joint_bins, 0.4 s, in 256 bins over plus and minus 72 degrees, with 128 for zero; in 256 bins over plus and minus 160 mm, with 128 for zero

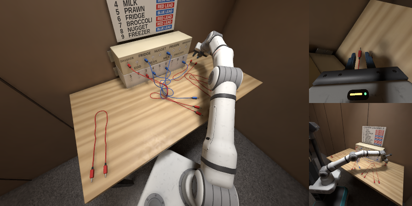R joints -13 56 37 17 51 2, 885 236 67, 52 34 -78, 16 -94 -31, 29. Torso joints 286. Base. Head 26 52. Camera -8 183 491, 56 27 -78, 43 -90 0

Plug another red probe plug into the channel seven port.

127 133 120 125 131 132 67 128 128 128 128 128 128
